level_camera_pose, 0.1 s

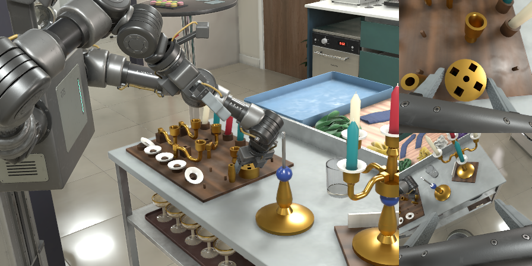R -2 364 1024, 56 78 28, 35 8 -93, 110. L 110 847 1696, -21 80 57, 94 0 35, 81. Camera 889, -3 39 92, 100 7 0
R499591506556578528535508407110 L528712674479580557594500535081

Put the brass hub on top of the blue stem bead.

L528713674479580557594500534081
